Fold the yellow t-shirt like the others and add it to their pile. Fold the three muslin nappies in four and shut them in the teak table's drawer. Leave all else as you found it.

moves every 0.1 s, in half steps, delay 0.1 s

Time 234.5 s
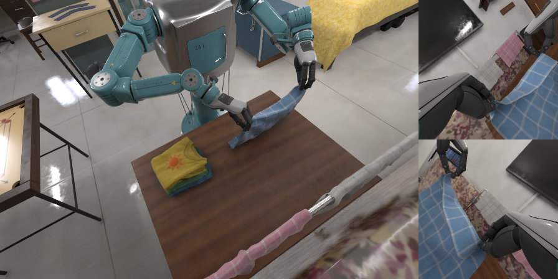C554 R515631350533592479577461450000t516542623i522555624m505554624e407598374 L567621382504592462491539592000t516457622i522444625m505445624e577631477

R521534466506500509500 L520536468509498501500
R520536468506502509500 L520536468509500501500
R520536470504500508500 L519534469510500500500
R519534472504500508500 L518532471510500500500
R519532472504500508500 L517532473509500501500
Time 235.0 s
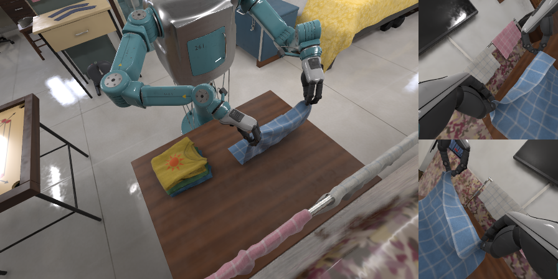C554 R520641342526595484580470448000t516543623i522555624m505554624e416599372 L572631373503595470491530595000t516457622i522444625m505445624e575629472

R518530474504500508500 L517530473509500501500
R514528476504500508500 L517530475509500501500
R513526477504500508500 L515526479509500501500
R512522482503500507500 L510522482507500500500
R508514488502500504500 L505514489
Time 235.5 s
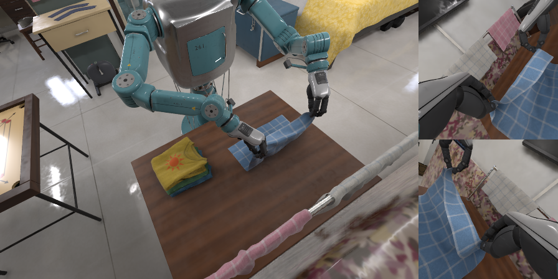C554 R524649335519598488582478447000t516543623i522555624m505554624e425599372 L576639367502598478491522597000t516457622i522444625m505445624e573626466

hold
L500500500
hold
hold
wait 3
R497502505502500504500 L495502507506500502500
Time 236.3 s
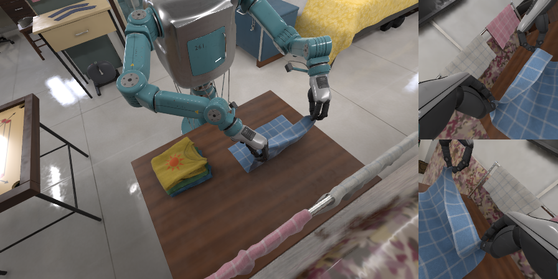C554 R525651334517598489582480447000t516543623i522555624m505554624e428600372 L577640365502598480491520597000t516457622i522444625m505445624e573625465

R496502509504500508500 L491506513511500502500
R494504513506500512500 L489508516512500501500
R493506514508500513500 L486512520513500502500
R490506515508500513500 L485514521516500501500
R490506515508500513500e508486498 L483516525516500501500
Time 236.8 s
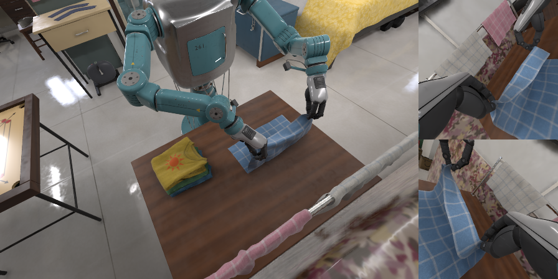C554 R524652336510599494584488446000t516543623i522555624m505554624e429598372 L575642369501599488490512599000t516457622i522444625m505445624e573625465

R489508516506500512500 L482518526513500502500
R488510518506500509500i499491497 L482522529511500502500
R488512521505500506500 L481524531509500501500
R485514521 L478526531
R484516523m500497499 L477530533
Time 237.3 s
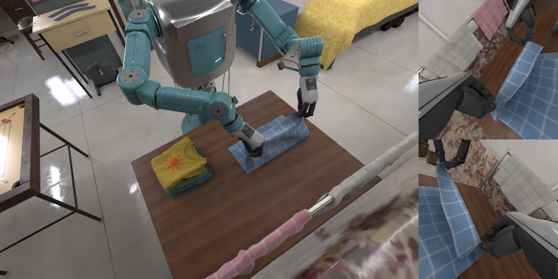C554 R520654341501600500584499446000t516543623i522555625m505553624e429597372 L570647377500600499490501600000t516457622i522444625m505445624e572627467

R484516523 L476532535
R486518524 L479536534
R485518521t501511496 L480538532
R485520521 L480538532
R485520521501500503500 L481536531502500501500
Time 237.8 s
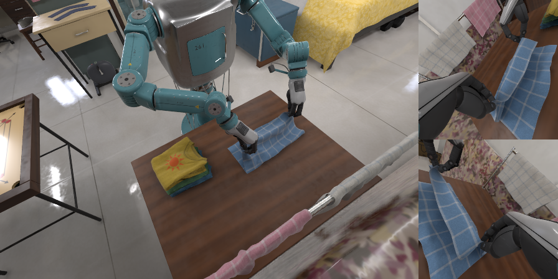C554 R516659347501600500584499446000t516543623i522555625m505552624e424599372 L565656386500600500490500600000t516457622i522444625m505445624e572635476

R486520520503500507500 L482534526504500501500
R489520516506500512500 L483532525507500500500
R493520514514500519500 L485530521512500501500
R494520513516500526500e542488500 L488528518515500503500
R498518511517500529500 L490524515518500502500
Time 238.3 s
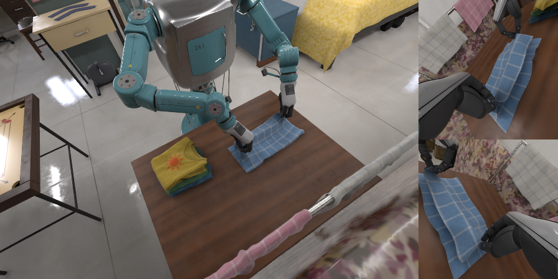C554 R513664352492600505584509446000t516543623i522555625m505552624e425600372 L560665393500600505490495599000t516457622i522444625m505445624e570640482

R497516508516500526500 L491520513516500501500
R498510506510500517500 L494510508509500501500
hold
L500500500
hold
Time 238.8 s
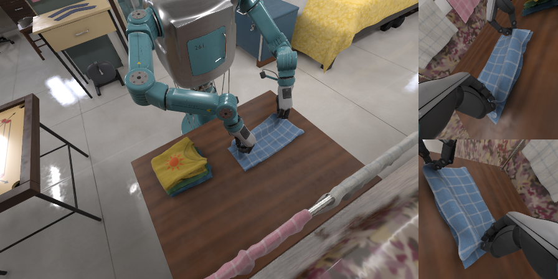C554 R512667355475595516580530448000t516543623i522555625m505552624e434599373 L558669396499599515490485598000t516457622i522444625m505445624e569640481

hold
R500502500495500511500 L501500498509506494500
R498504499488500521500 L501502498516510487500
R501506498485500526500 L501504498519514484500
R501508498483500525500 L500506500519518484500
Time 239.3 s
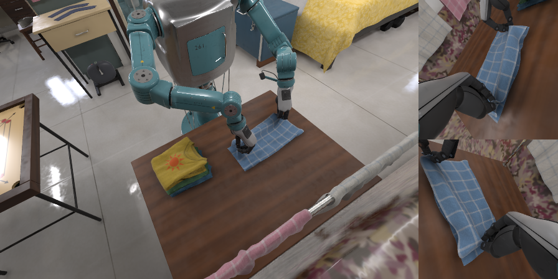C554 R511668354466593511577534446000t516543623i522555625m505552624e437598373 L559670396505597522494478597000t515457622i522444625m505445624e569638477

R499508497485500521500 L498506499516520487500
R499510497488500514500 L498508499511520491500
R499514497493498503500 L500510500503522495500
R499518497496496492500 L500512500494524501500
R499522497496496481500 L499516502488522506500
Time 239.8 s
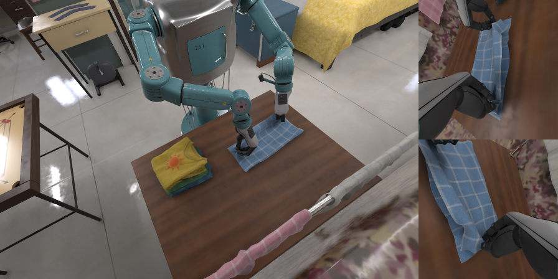C554 R511670353455589502573538443000t516543623i522555625m505552624e445598375 L559671396519594528510470595000t515457622i522444625m505445624e569635473

R499522497495496472500 L499516502485518511500
R498518499496496468500e445512489 L502514501484512513500
R498512499498498467500e442510492 L503510502483506515500
R497510501501498467500 L502510504480502515500
R496506499502498465500i498491497 L504510505479502517500
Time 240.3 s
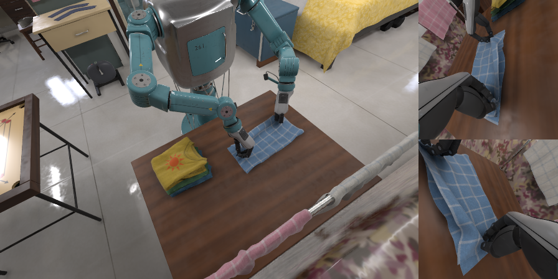C554 R512675353479598497582516444000t516543623i522555625m505552624e434601373 L559675396511599512524485596000t515457622i522444625m505445624e572638480

R496504499503498468500 L504508505480500515500
R496502499504498473500 L503508502483500515500
R497504501503500485500i499490496m500498499 L502506501
R498502499502500494500
hold
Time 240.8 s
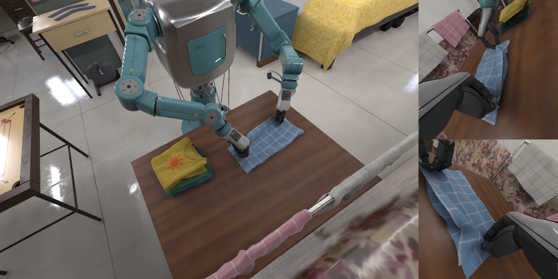C554 R512676353501600499584498446000t515543623i520555625m504551623e421605374 L559676396500600498525502597000t515456622i522444625m505445624e573641490

R500502500500500500500 L500504500500498500500
hold
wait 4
R498502499t502510496i500491497m500499500 L501504503t501489496i499509496
R496502502t501503499i500496499m500503501 L501504506t501497499i499504498m500500499
R493502503t501493501i500503500m500508502 L503504507t500508502i499497500m500495501
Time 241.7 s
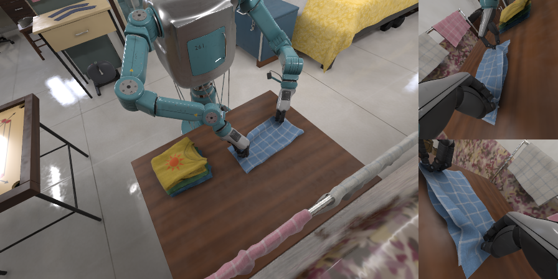C554 R512676353502600499584498446000t515543623i521555625m504551623e421606374 L559676396500600498525502597000t515456622i522444625m505445624e573642490

R493502503t500493501i500503500m500507502 L503502507t500510502
R493502503t500487501i500509500m500511501 L503502507t499515502i500492501m500491501
R495502504t500491501i500505500m500504500 L500502507t499510501i500497501m499495501
R495502504t500486501i500507500m500509501 L500502507t500513500i500494500m499491500
R495502504i500502500m500503500 L503502507t500508500i500498500m499495500
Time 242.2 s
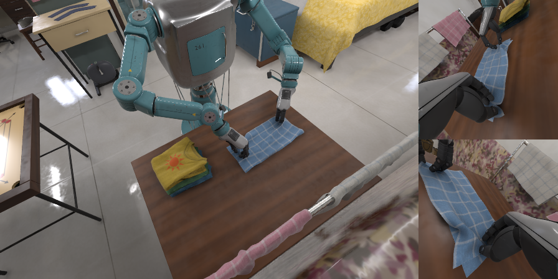C554 R510676354502600499584498446013t515534624i521562625m504562625e419606374 L559676398500600498525502597016t515468624i521437626m504437625e573642492

R493502503t500486500i500506500m500506500 L503502507t500512500i500494500m500490500
R493502503t500490500i500503500m500502500 L501502506t500508500i500496500m500493501
R495504504t500488500i500507500m500506500 L501502506t500507500i500493500m500492500
R495502504 L501502506t500501500i500493500
R492502504t500490500i500506500m500506500 Lt500499500m501496500
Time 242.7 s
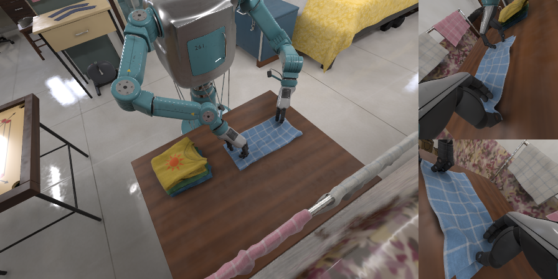C554 R509676355502600499584498446034t515519624i521569625m504568625e418606374 L560676399500600498524502597038t515481624i521431625m504427625e574642493

R493504503i500504500m500505500 Lt500497500i501496499
R495502504t500493500i500505500m500505500 Li501498500m501500501
R495502504t499494500i500505500m500505500 Lt500498500i501500500m500502501
R495502504t499494500i500505500m500505500 Li499500500m500499500
R493502503 Lt501491499i499505499m500502499
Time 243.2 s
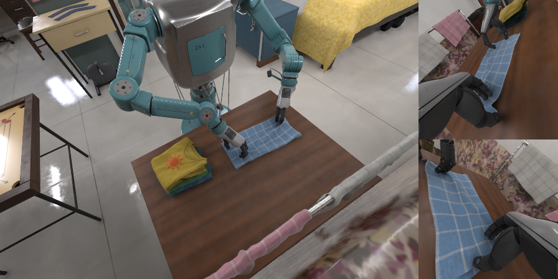C554 R507676356502600499584498446052t516510624i521577625m504577625e416606374 L560676400500600498524502597040t515479624i522425625m505424625e574642494

Rt500498500 Lt501485497i499510499m500505499
Rt500500501 Lt501483496i500511498m500506499
Rt500506501i500497500m500498500 Lt501488497i500508499m500506499
Rt500513500i500493500m500496500 Lt500497500i500503500
R500504500t501519498i500490499m500495499 Lt500504502i500499501
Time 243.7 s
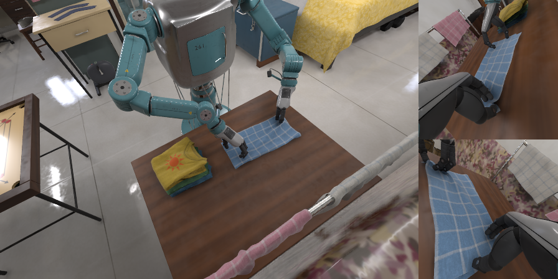C554 R506676356501600499584498446056t515509624i521579625m504580625e416606374 L560676400500600498524502597014t516462621i521436623m505429624e574642494

Rt500501500i500503500m500502500 Lt499505502m500502501
Lt499505502i500498501
Rt499491501
Rt500492500 Lt500503501
Ri500501500
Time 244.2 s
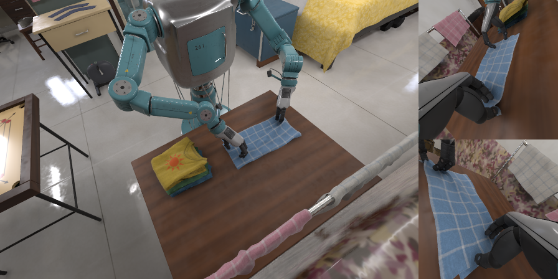C554 R506676356501600499584498446049t515516624i521579625m504580625e416606374 L560676400500600498524502597019t515467623i521435625m505432625e574642494

Rt500495500
Lt500501500i500499500
R500502500 L500500500t500501500
R500494500 L500492500
R500484500 L500482500
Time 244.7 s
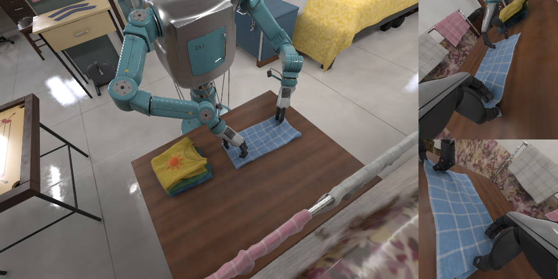C554 R506676356501600499584498446054t515511624i521580625m504580625e416606374 L560676400500600498525502597021t515469624i521434625m505432625e574642494

R500472500t500501500 L501472498t500506501i500497501m499499501
R500468500t500503500e496478495 L500468500t500509501i500494501m499496501
R501468498 L500468500m500496500
R502474501 L500474500i500497500
R500484500 L500486500
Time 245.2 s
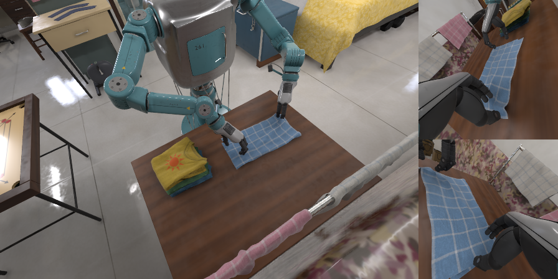C554 R506669356502600499584498446053t515512624i521580625m504580625e415602373 L560669400500600498524502597034t515477625i521429626m504428625e575640492

hold
hold
hold
R502504508 L493504483500490500500t500503500i500498500m500498500
R503508517 L485508465500478500500t500502500
R501512523 L480512455500470500500t500504500i500496500m500496500
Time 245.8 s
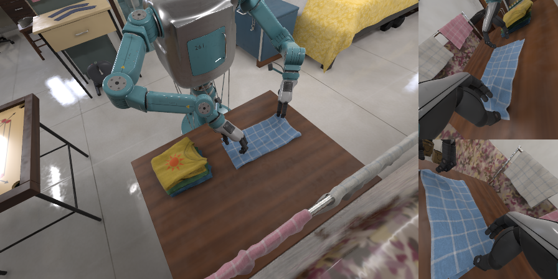C554 R506668357502600499584498446053t515513624i521580625m504580625e414601373 L559668399500600498522502598036t515479625i521428626m504427625e575640491

R500514524 L480514452500468500500t500502500i500499500m500499500
R502516526 L480514455500468500500t500505500i500496500m500496500
R502516521502500501500 L481516460500472500500t500502500i500498500m500499500
R503518514 L488518472500482500500t500503500i500496500m500497500
R502518508 L493518485500490500500m500498500
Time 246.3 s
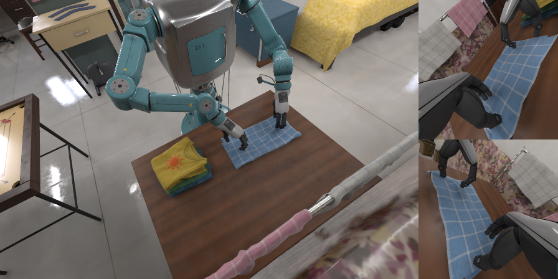C554 R507672363501600499584498446053t515513624i521580625m504580625e415604374 L554671387500600499495501600046t515484625i521423626m504423625e565643481

R501516503 L497516493
R499514502 L498514499
R498514499 L500512500
R498510499 L500510500
R500506500 L500506500
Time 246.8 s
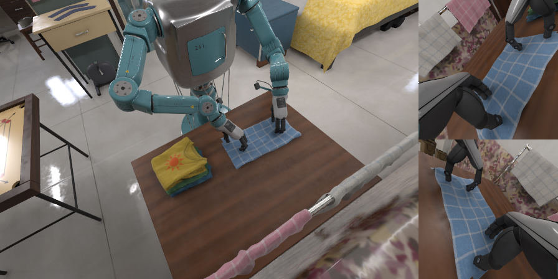C554 R507676364501600500584499446053t515513624i521580625m504580625e416607375 L553675385500600499490501600049t515485625i521421626m504421625e563644480

Rt500501500
hold
Lt500501500
L500502500
R496502502 L496502502
R489502505 L489502505500498500500t501501500
R481502506t501501500 L482502509
